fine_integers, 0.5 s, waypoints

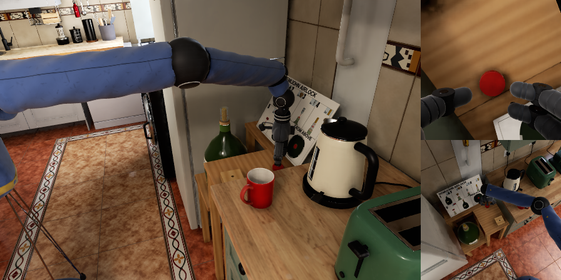R 979 -535 51, 0 1 -100, 87 49 1, 48, tips 0 -37 165, 15 34 161, -15 34 161. Base. Camera 143 -1080 716, 57 65 -50, 73 -68 -6
97892,-53456,5131,-15887,-27077,-116,4809,0,-3673,16526,1517,3396,16109,-1517,3377,16082,0,0,0

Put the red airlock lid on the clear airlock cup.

97914,-53884,4251,-15843,-27187,-58,4871,0,-3636,16019,1517,3458,16048,-1517,3553,16109,-4,-5,-2
